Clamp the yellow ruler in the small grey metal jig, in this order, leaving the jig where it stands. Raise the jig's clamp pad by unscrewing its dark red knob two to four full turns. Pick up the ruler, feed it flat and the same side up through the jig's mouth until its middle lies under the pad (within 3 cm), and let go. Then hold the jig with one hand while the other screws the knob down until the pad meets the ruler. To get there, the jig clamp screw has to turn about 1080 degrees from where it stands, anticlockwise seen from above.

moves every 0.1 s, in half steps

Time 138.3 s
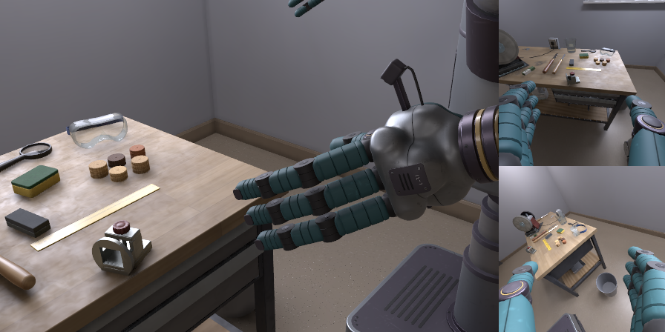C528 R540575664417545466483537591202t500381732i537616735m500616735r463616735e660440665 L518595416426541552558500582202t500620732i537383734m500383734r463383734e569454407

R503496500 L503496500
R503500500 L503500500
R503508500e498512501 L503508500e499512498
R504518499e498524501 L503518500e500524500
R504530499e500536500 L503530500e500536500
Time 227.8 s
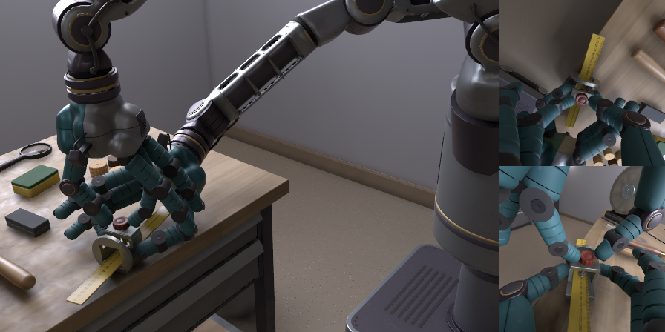C528 R436647453458534416409480537056t500458721i537625732m500542726r463625732e566565561 L435633455500600501400500502029t500529731i537360724m500472734r463361724e525489491

L502496499498448501500t500499500i500477484m500504499r500477484
Lt500496499i500491494m500509497r500491494
Lt500493498i500510508m500514496r500510507
L503496500497522500500i500510508m500512496r500510508
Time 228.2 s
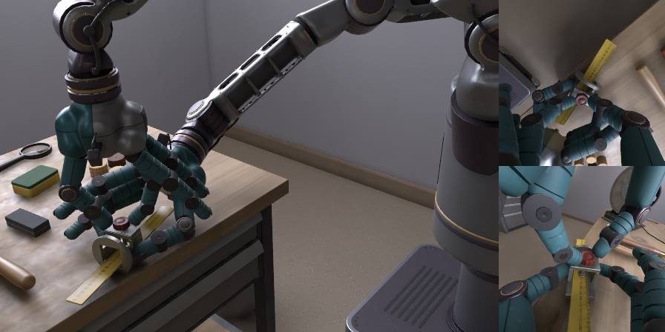C528 R436647453458534416409480538056t500458721i537625732m500542726r463625732e566565561 L435633455500600500401500488026t500528731i537348717m500474734r463348717e525489494

L503496500497562500500t500494498i500510507m500512496r500510507
L501496502500598500500t500493498i500511507m500512496r500511507
L502496499502612499500i500511507r500511507
L502496499503610500500i500511507r500511506
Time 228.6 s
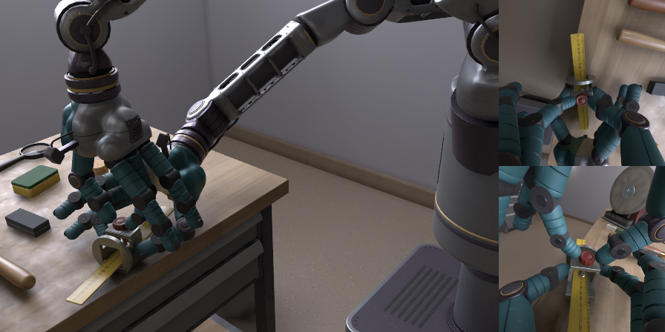C528 R436647453458534416409480538056t500458721i537625732m500542726r463625732e566565561 L435633455501600499417501555026t500528731i537360725m500474734r463360725e526488489

L503496500501608502500t500494498i500511506r500511506
L504496499501608502500i500507504m500511497r500509505
L502496499502578499500t500498499i500499500m500505498r500500501
L502496499502534499500t500501500i500493496m500499500r500493496
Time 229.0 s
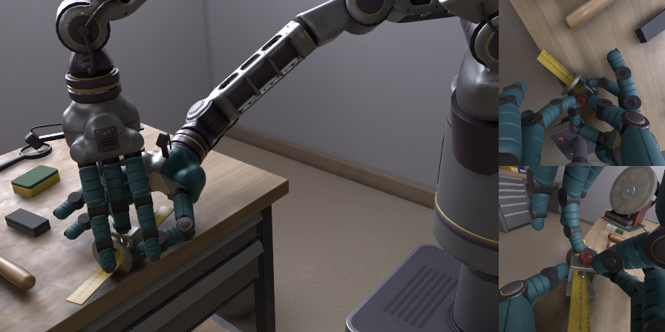C528 R436647453458534416409480538056t500458721i537625732m500542726r463625732e566565561 L435633455500600500466500594026t500528731i537367729m500474734r463369729e528487483

Lr500493496
L504496499501494502500t500501500i500497498m500499500
L504496499500464500500
L503496500500422500500
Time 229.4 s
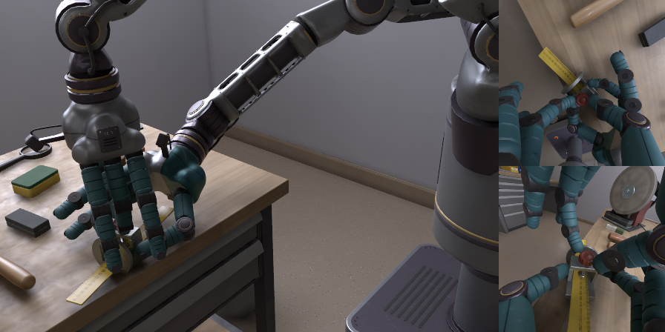C528 R436647453458534416409480538056t500458721i537625732m500542726r463625732e566565561 L435633455500600500453500588029t500530731i537361726m500472734r463362726e528487483

L501496502500394500500e483516528
L503496500498388501500
L503494500498390501500
L503494500498390501500
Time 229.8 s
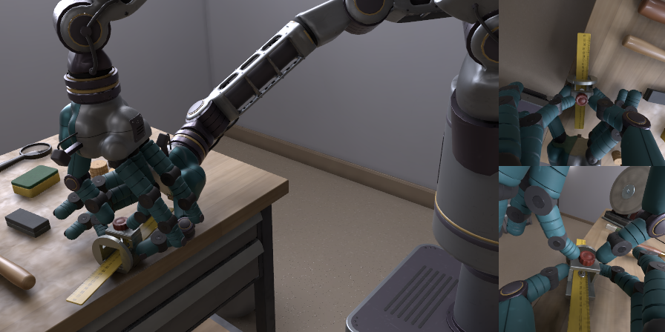C528 R436647453458534416409480537056t500458721i537625732m500542726r463625732e566565561 L435632455500600501403500525030t500530731i537361726m500472734r463362726e526488489

L503496500498402501500
L501496502497442500500
L501496502497482500500
hold
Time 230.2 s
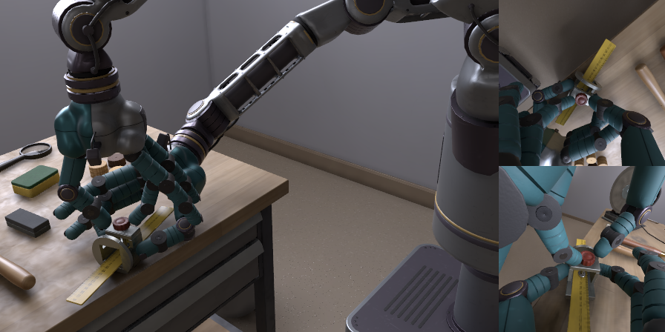C528 R436647453458534416409480537056t500458721i537625732m500542726r463625732e566565561 L435633455500600500401500488030t500530731i537361726m500472734r463362726e525489495

hold
L503496500500500500500t500499501i500474481m500499501r500474481
Lt500499500i500476482m500502499r500475482
Lt500497499i500488491m500507498r500487491
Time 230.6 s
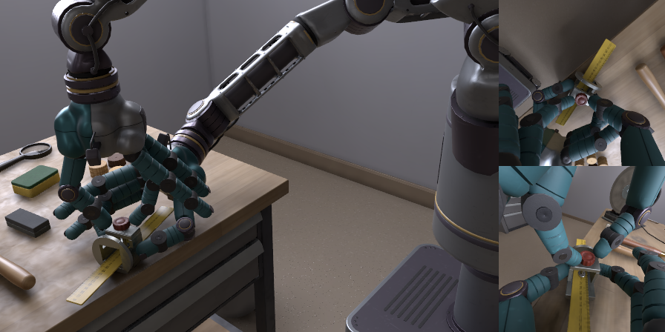C528 R436647453458534416409480537056t500458721i537625732m500542726r463625732e566565561 L435633455500600500401500488029t500529731i537341712m500472734r463340710e524490495

L503496500500510500500t500493498i500504503m500513496r500509507
L503496500500548500500t500493498i500508506m500513496r500510508
L503494500501588502500i500507505r500510508
L503494500501608502500t500494498i500505503r500511507
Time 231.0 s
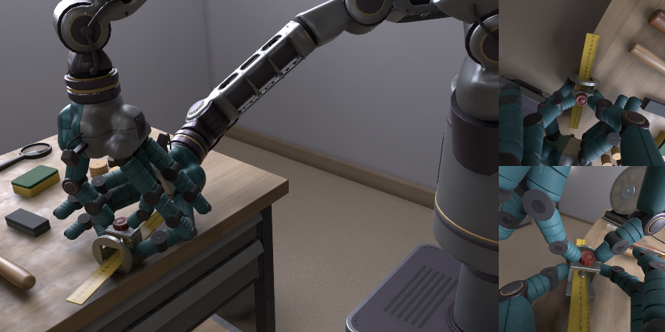C528 R436647453458534416409480537056t500458721i537625732m500542726r463625732e566565561 L435633455500600500405500531026t500528731i537357723m500474734r463351719e525489492

L502494499501610502500i500502501r500511507
L502496499500610500500r500508505
L502496499502608499500i500496497r500510505
L502494499502588499500t500496499i500497498m500507498r500504502
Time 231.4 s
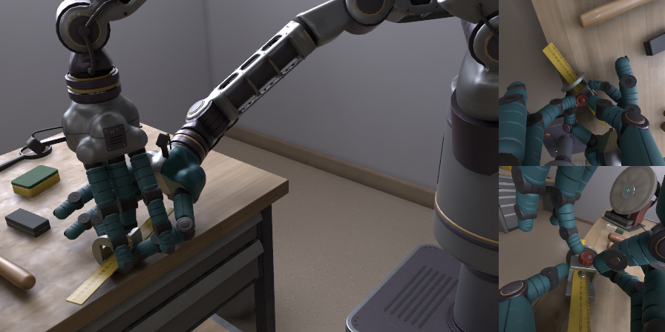C528 R436647453458534416409480538056t500458721i537625732m500542726r463625732e566565561 L435633455500600499457501590026t500528731i537364728m500474734r463364727e527487485

L502494499503546500500t500499500i500498499m500501500r500497498
L503494500501512502500t500501500m500499500
Lt500501500m500498500
L504496499500474500500e490512497
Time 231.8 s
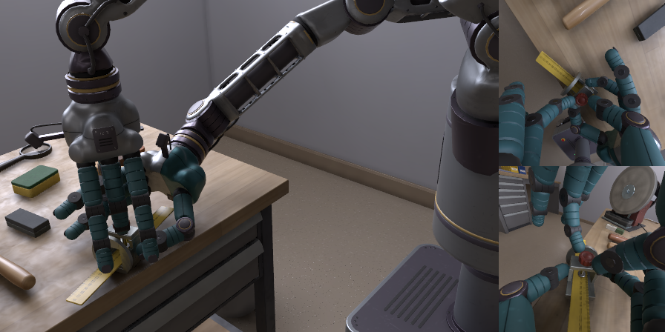C528 R436647453458534416409480538056t500458721i537625732m500542726r463625732e566565561 L435633455500600500469500595029t500529731i537362727m500472734r463360724e528487482

L504496499500432500500
L504496499500400500500t500501500i500498499r500498499
L501496502501390502500m500501500
L501498502498390501500t500501499
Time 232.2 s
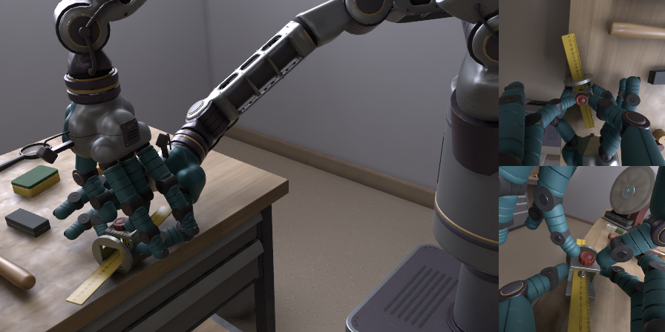C528 R436647453458534416409480538056t500458721i537625732m500542726r463625732e566565561 L435633455500600501419500559030t500530731i537361727m500472734r463357723e527488487

L503496500498390501500
L502496503498394501500t500500501i500486490m500500501r500479483
L503496500498428501500t500499500i500475480m500502499r500480484
L503496500497470500500t500496500i500480485m500507498r500490492
